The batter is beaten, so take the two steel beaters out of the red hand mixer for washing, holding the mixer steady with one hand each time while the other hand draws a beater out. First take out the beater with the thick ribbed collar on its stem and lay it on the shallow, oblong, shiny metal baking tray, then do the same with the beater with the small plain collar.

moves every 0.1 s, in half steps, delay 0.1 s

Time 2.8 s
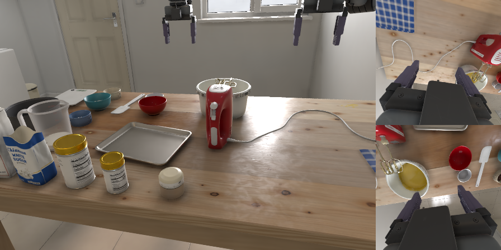C527 R490542513500600500403500524094e479443579 L586536439500600500403500524094e649509497

hold
B504500498
B514500494
B527499489
B539498483
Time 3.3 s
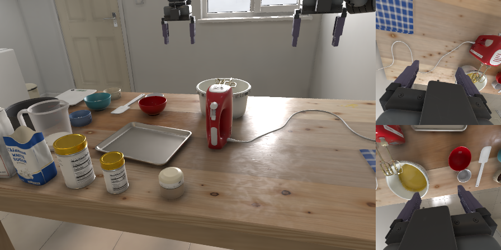C527 R489542511500600500403500525094e478443577 L584536436500600500403500525094e648509495

B549498479
B555498476
B559498474
B560498474
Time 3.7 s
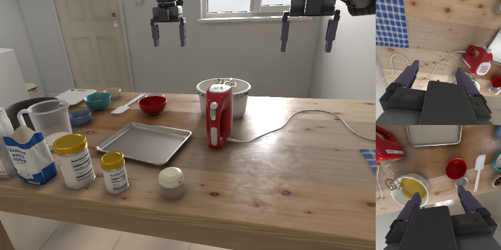C527 R479542498500600500405500531094e474443567 L569536417500600500405500531094e638509474

B558497475
B553497477
B544498481
B533499486
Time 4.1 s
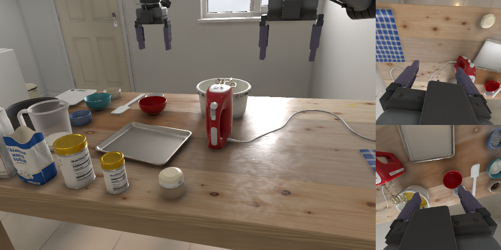C527 R467542485500600500408500538094e467443554 L550536398500600500408500538094e623509448

B520500491
B508500496
hold
hold
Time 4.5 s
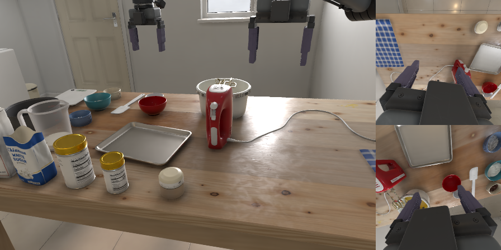C527 R463542482500600500409500541094e464443549 L545536392500600500409500541094e617509438

hold
hold
hold
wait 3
Re496494496
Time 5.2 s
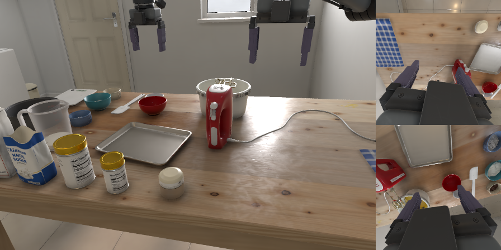C527 R463542482500600500409500541094e464443549 L545536393500600500409500541094e617509439

R502502500500500500460 L500502500498502500460
R510504498498500500460 L500512504492504502460
R524510496496498498460 L500524508486508502460
R538516494494496496500e500488498 L500538514478516504500e514512504
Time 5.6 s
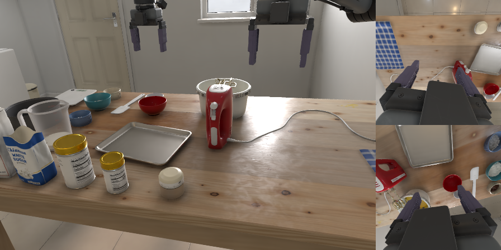C527 R465542481500600499409501540088e464443549 L545538393499600496410501543094e619510439

R544518494492496496460e498480496 L498546516470520506500e554532510
R548518492490498496460e500496500 L500552520468522508467
R556522490490498494468e502512506 L500552522470522510500
R550522490492496494500e504518508 L494546518470524514500
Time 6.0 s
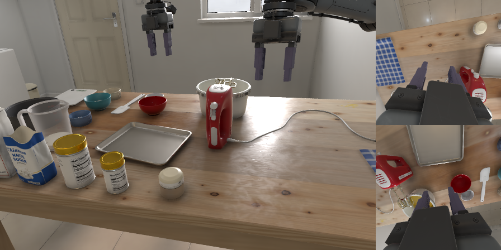C527 R475547480503600493408506538042e464442549 L545548397492596475417508555054e629516441

R548522492492496496500 L490546520470524516500
R550520492492496496500 L488546524472524518500
R550520490490496496500 L488546524474526522500
R550520490490496496500 L486544524476530524500
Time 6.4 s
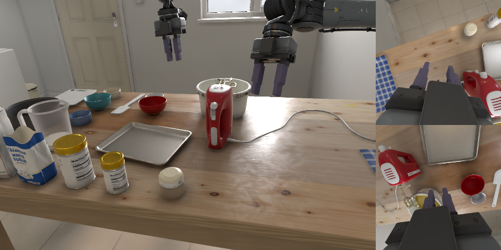C527 R486551478507599487407511535022e465448551 L542558402474586457427512568046e644519439

R552520492492496494500 L484542526480534522500
R550520490492496494500 L482542530484538522500
R548520492492496496500 L480542532486540522500
R550520492490496496500 L478540532490544522500
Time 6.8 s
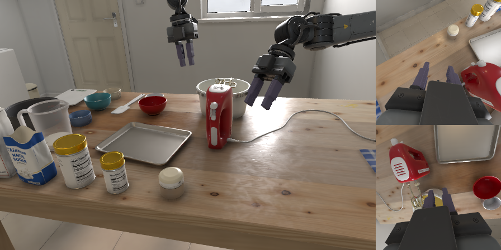C527 R497556476511597480406517531022e467456553 L539568408448573456446512583046e656519437

R550520490490496496500 L476540536494552520500
R550520492492498496500 L478540538500556516500
R550520492492498496500 L478540540506560514500
R548520490490496496500 L478540540510564514500e480478454
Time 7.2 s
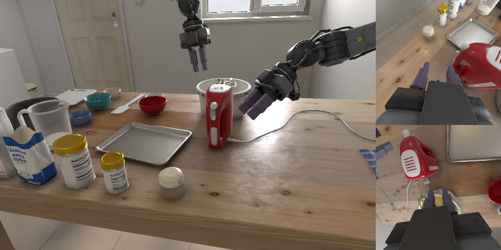C527 R509560474515595474406522527022e470465556 L534577417425563480481509598046e662519436

R546518492492496496500 L480534538512562514500e462474452
R534514494494498496500 L486524530512548510500e458480464
R520508496496498498500e514520510 L492514518508530506500e466486478
R510504500 L494506508504514504500
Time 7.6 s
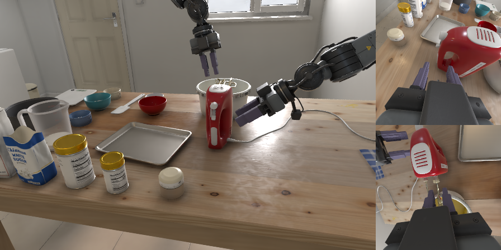C527 R517564472518594469406525524022e474473558 L531584425419557516520501598046e656514427

hold
hold
R502508500 L488506500500502500500
R504518498500502500500 L474516504
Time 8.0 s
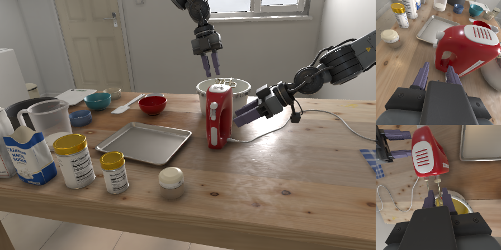C527 R518564472518593469406526523022e476475559 L530585426419555520524500597046e653513426

R508530498 L456528510500502500500
R512540498500504500500 L444536512500502500500
R512542498 L442536512500502500500
R508536498 L452534512
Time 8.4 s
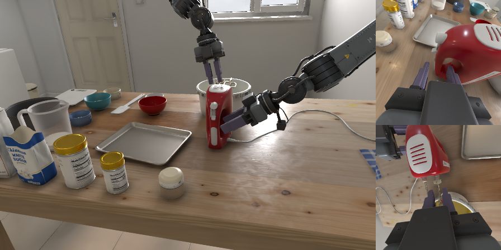C527 R520572472517593469407526525022e480481560 L520592428419555522526500596046e640513429

R508526498 L466524510
R506516498500500500478 L480514506500500498460
R504510500 L490508502500500498460
R500506500 L494504500500500500460
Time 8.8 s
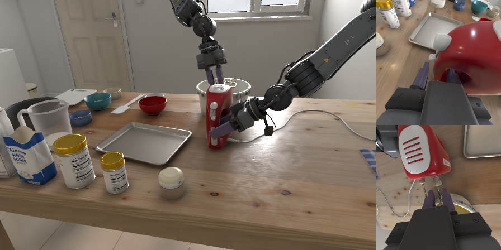C527 R522577471517593469407526525022e483486560 L513596430420555522527500596046e626511433

hold
L500502500500500500460
L500500500498498500471
hold
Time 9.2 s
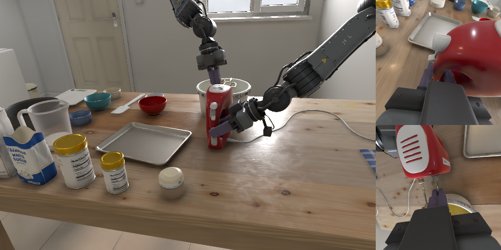C527 R522578471517593469407526526004e483486560 L512597430420555522527499596028e624510434

hold
hold
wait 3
R502500502
R504500508
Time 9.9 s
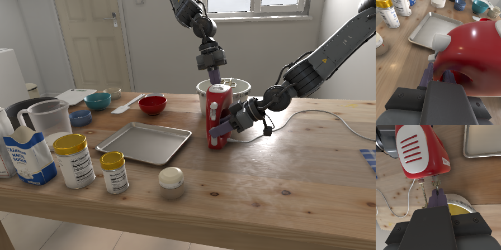C527 R522578471517593469407526526004e483486560 L513597430420555522526500597027e625511434

R504500514
R506498522 L500502496500500500500
R508498528 L500502494
R510498536
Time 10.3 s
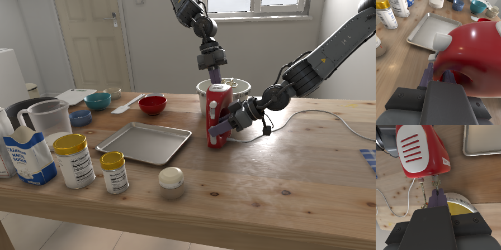C527 R522578473517593468407526526004e483485561 L512596432420555523528500596027e625511434

R514500546
R516502554
R514502550
R512502540
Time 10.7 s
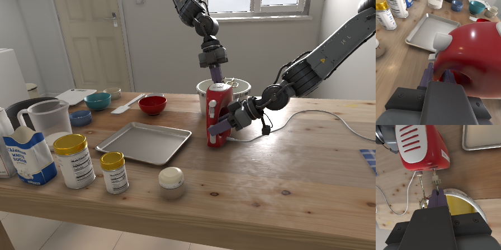C527 R524578480517593467407526526004e483480565 L512596432420555523527500596027e625511435

R502500510
hold
hold
R486492504500502500500
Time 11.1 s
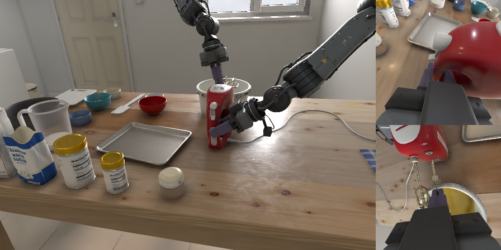C527 R525578483517593469407526525004e482477566 L512597431420555523527499596027e624510434

R468486508502502502500
R440482508504502504500
R418482502504504506500
R406490488506504506500
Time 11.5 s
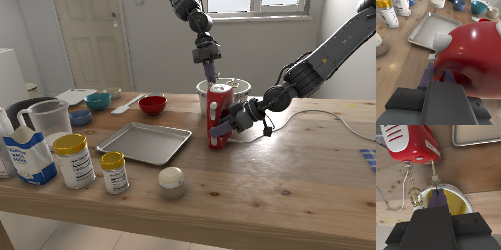C527 R515575485515594470407523527004e477470564 L513597430420555523527499596027e624510434

R408500474506504506500
R410510464506504506500
R412516458506504506500
R414520454506504506500
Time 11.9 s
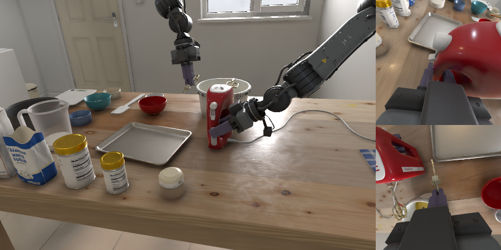C527 R495575479510596474407518531004e473467560 L512597430420555523527499596027e624510434

R416526452508506506500
R420530450508506506500
R424532448506504508500
R424534446506504508500
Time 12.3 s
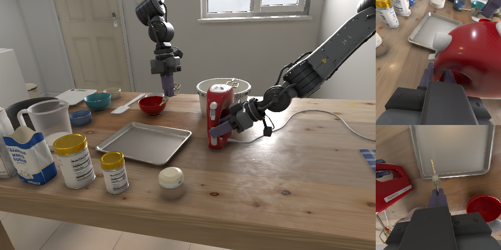C527 R476581468505598479407512536004e476481552 L512597430420555523527499596027e624510434

R424538446506504506500
R428542446506504506500
R432548448506504508500
R438556452506504508500
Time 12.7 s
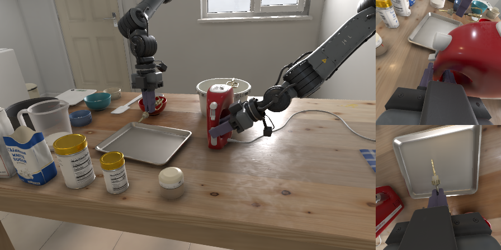C527 R460591456500599484408507539004e478492536 L512597430420555523527499596027e624510434

R444562458506506508500
R458562468504504508500
R474556480502502506500
R486542494502502504500
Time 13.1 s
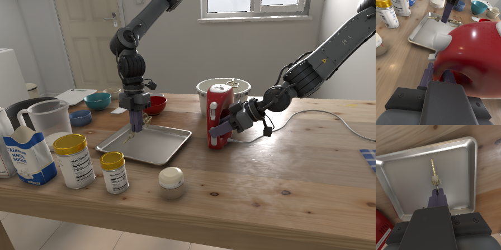C527 R449604448496599488409501541004e482499517 L512597430420555523527499596027e624510434

R494530500
R498520500
R500512500
hold
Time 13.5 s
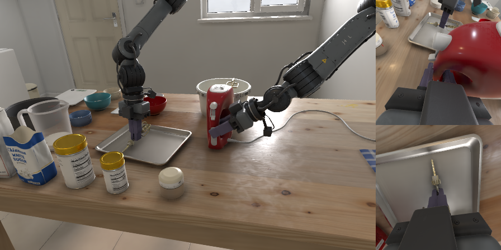C527 R448610448495599488409500542004e485501510 L512597430420555523527499596027e624510434

hold
hold
R500502500500500500518
hold
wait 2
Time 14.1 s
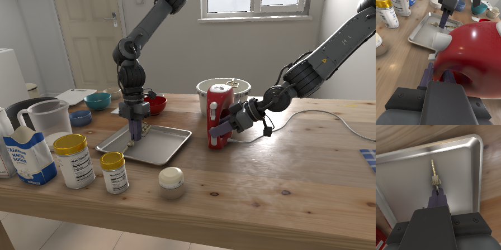C527 R448610448494599488409500542004e485501510 L512597430420555523527499596027e624510434

hold
hold
R500492500
R500480500
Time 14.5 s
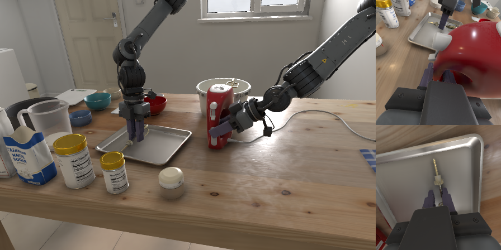C527 R448611448494599488409500542022e485501510 L512597430420555523527499596027e624510434

R506460504498500498500
R518438512496498494500
R534426526494496490500
R552428536492496488500
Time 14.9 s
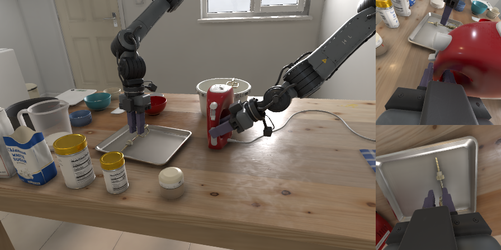C527 R450602449496599487409502541022e482499518 L512597430420555523527499596027e624510434

R568436542492496488500
R576444546492496488500
R580448546492496486500e486456580
R584454544492496486500
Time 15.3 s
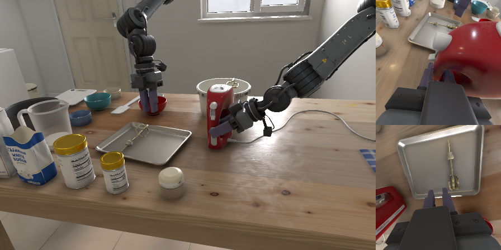C527 R464587458504598481408512538022e478492538 L512597430420555523527499596027e624510434

R588458542492496486500
R592462542490496486500
R594464538490496488500
R598466532492494488500
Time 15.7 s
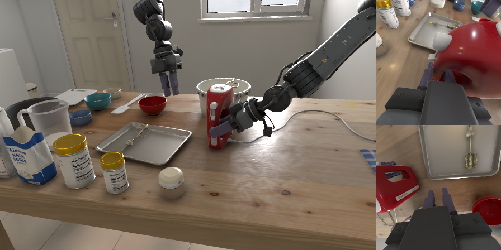C527 R484577467514596474409523534022e476481553 L512597430420555523527499596027e624511434

R600470524492494486500
R600472518490496486500
R602476508490496488500
R604482494492496488500
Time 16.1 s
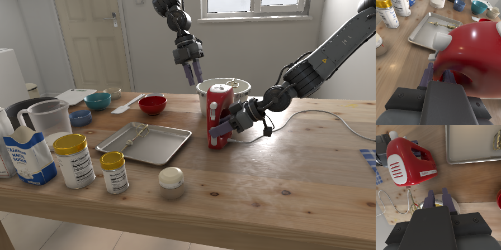C527 R506570473524592469410533529022e477474561 L512597430420555523527499596027e624511434

R588490484492496488500
R562494482494496492500
R534498488
R514498494
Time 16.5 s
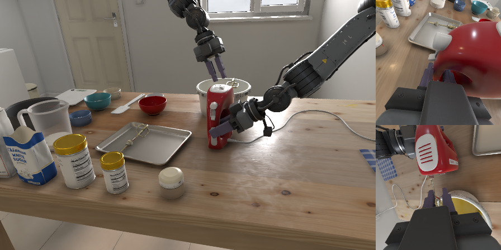C527 R525568471532588465412541524022e481481563 L513597430420555523527499596027e624511434

R502500498500500498500
hold
hold
R508510498500502500500
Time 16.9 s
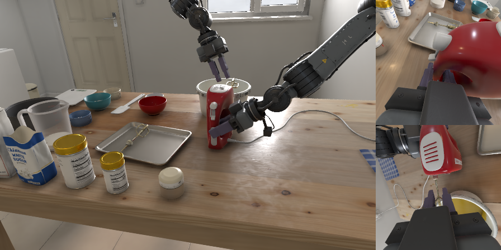C527 R527568470533588464413542524022e482482562 L512597430420555523527499596027e624511434

R516522494500506500500
R522532492500506500500
R520538494
R514532494500502500500
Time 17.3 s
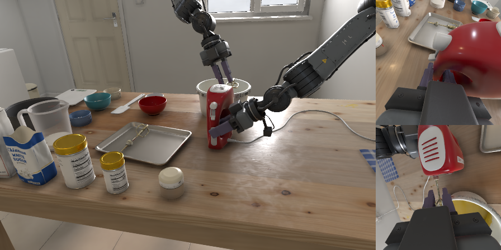C527 R530572469532588464414542527022e486487563 L512597430420555523527499596027e624511434

R510522496500502500478
R506512498
R502506500
hold
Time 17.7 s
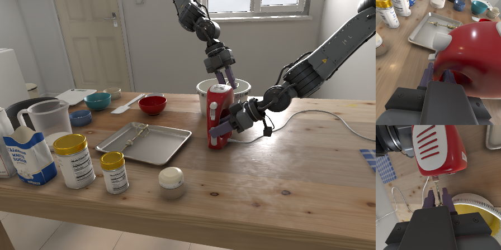C527 R532577468531588463414542528022e490492562 L512597430420555523527499596027e624511434

hold
hold
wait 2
R500500502
R502500506
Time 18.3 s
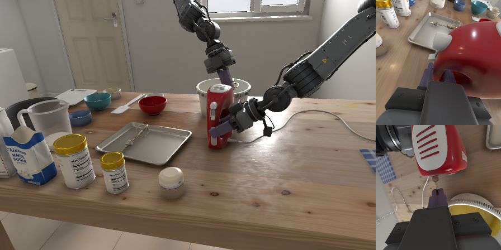C527 R532578468531588463414542528004e490492562 L512597430420555523527499596027e624511434

R504500514
R506500522
R510500530
R514498536
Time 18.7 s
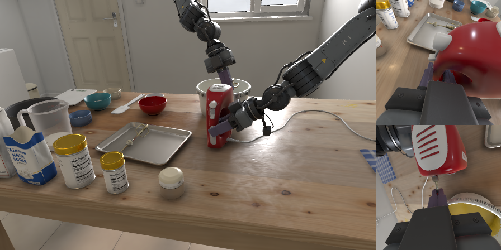C527 R533578469530587462414542528004e490491564 L512596432420555523527500596027e625511434

R518500548
R520502554
R518502550
R510500526
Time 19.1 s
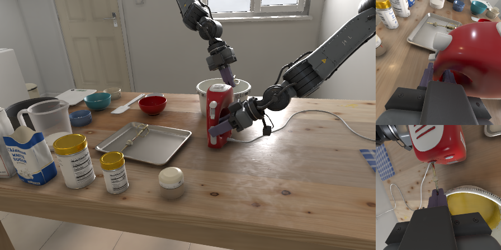C527 R535578478531587463414542528004e490487569 L512597431420555523527499596027e625511434

R504500506
R502500502
hold
hold
R486494510500500502500
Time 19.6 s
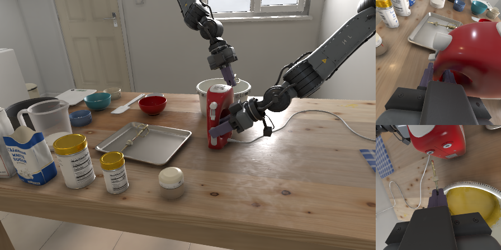C527 R536578480531588463414542528004e490485570 L512597430420555523527499596027e624511434

R468488522502500504500
R440482528506502508500
R416478526508504510500
R406482510508502510500
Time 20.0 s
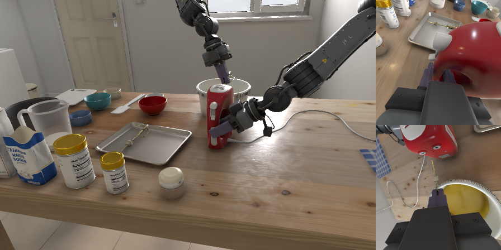C527 R529575484528589465413539529004e484476571 L513597430420555523527499596027e624511434

R402492490508502510500
R404504470508502510500
R408510454508502510500
R414518444508504512500
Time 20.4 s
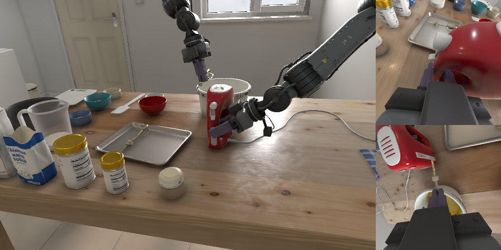C527 R507573483521593470411530533004e476467565 L512597430420555523527499596027e624511434

R422524438508504512500
R428528434508502510500
R430530430508502510500
R436534428508504512500
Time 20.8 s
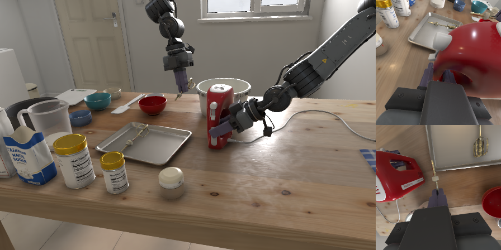C527 R489578469512596475409521536004e477482555 L513597430420555523527499596027e624511434

R440540428508504512500
R444546430508502512500
R446550430508502512500
R452558434506504512500
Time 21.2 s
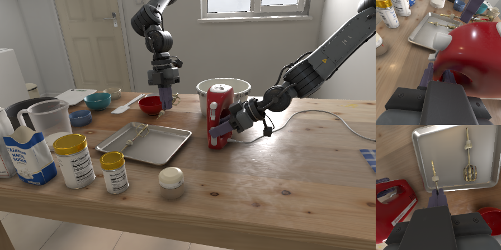C527 R476588454504598481409511539004e480495537 L512597430420555523527499596027e624511434

R458566442506504510500
R470570460506502510500
R480564474504502510500
R490550492
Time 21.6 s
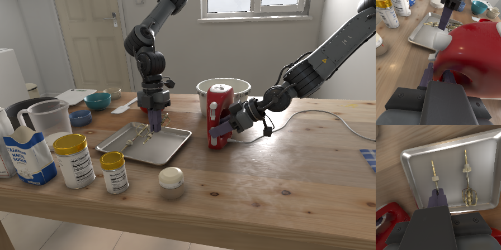C527 R467602441497599487409503541004e485503517 L512597430420555523527499596027e624511434

R496534500
R496520502
R500512500500500500500
R500506500
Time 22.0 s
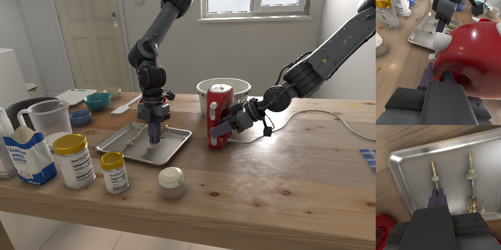C527 R465610440495599488409500542004e488505512 L512597430420555523527499596027e624511434

R500502500
hold
hold
R500502502502500500522 L500500498498500500519
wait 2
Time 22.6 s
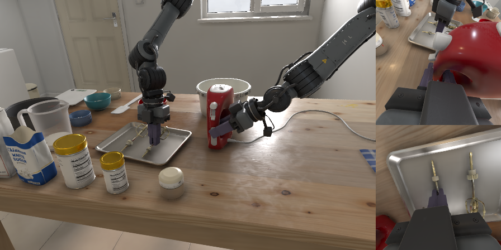C527 R465611439494599488409500542004e489505512 L512597430420555523527499596027e624511434

hold
hold
hold
R500494500 L506498500
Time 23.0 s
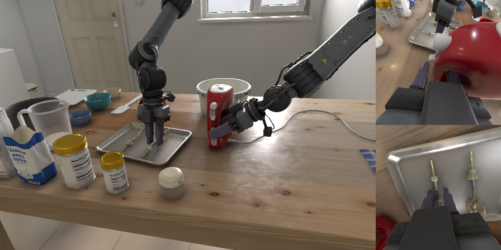C527 R465611440495599488409500542026e489505511 L512597430420555522527500596046e625511434

R500484500 L514490498
R500468500 L530482492
R500450500 L544470488
R500438500 L554462484
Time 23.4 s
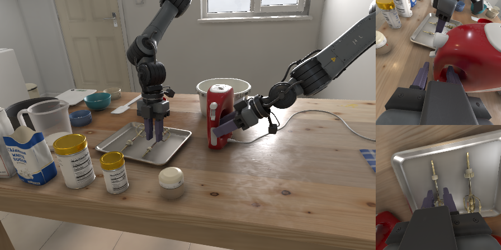C527 R465606440494599488409500542026e488504513 L517594429420555522527500596046e631512432

R500434498 L558460484500500500500
R500434500 L560460484
R500436500 L560458486e578490476
R498446500 L552462486
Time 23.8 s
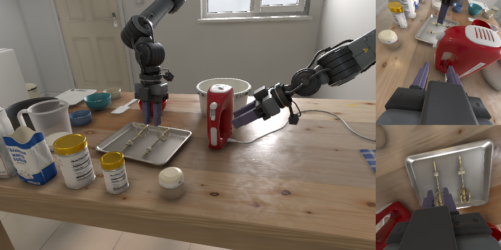C527 R465591440494599488409500542026e484501518 L530584425420556522526500597046e650513426

R500462498 L536474488
R500478500 L520486496
hold
hold
